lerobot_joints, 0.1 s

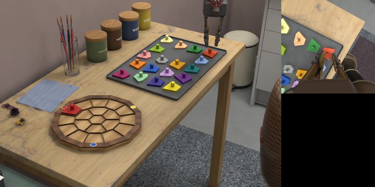R joints 52 27 29 84 0 40 29, 411 -486 918, 1 0 -100, -99 -15 -1, 27. Torso joints 263. Base. Camera 339 1233 1721, 18 -83 -53, -98 -21 0
{"j1.pos": 52.1, "j2.pos": 27.0, "j3.pos": 28.7, "j4.pos": 83.6, "j5.pos": 0.5, "j6.pos": 40.1, "j7.pos": 29.0, "grip.pos": 20, "t1.pos": 263.1, "forward.pos": 0.0, "left.pos": 0.0, "turn_left.pos": 0.0}

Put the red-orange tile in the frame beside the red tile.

{"j1.pos": 52.1, "j2.pos": 27.3, "j3.pos": 28.9, "j4.pos": 83.5, "j5.pos": 0.4, "j6.pos": 39.5, "j7.pos": 29.0, "grip.pos": 20, "t1.pos": 263.2, "forward.pos": 0.0, "left.pos": 0.0, "turn_left.pos": 0.0}
